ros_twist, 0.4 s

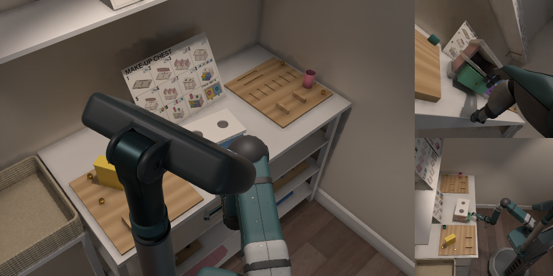R 528 348 817, 51 36 -78, 64 45 62, 75, tips 8 5 125, 23 96 120, 4 93 125. Base. Camera -277 -28 1980, 61 32 -73, 47 -88 0

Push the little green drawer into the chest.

twist: {linear: {x: 0.029, y: 0.043, z: -0.005}, angular: {x: -0.01, y: -0.01, z: 0.04}}
gripper: {position: 0.072}
thumb: {thumb_x: 0.009, thumb_y: -0.006, thumb_z: 0.000}
index: {index_x: 0.000, index_y: 0.000, index_z: 0.000}
middle: {middle_x: 0.000, middle_y: 0.000, middle_z: 0.000}
cmd_vel: {linear: {x: 0.000, y: 0.000}, angular: {z: 0.000}}
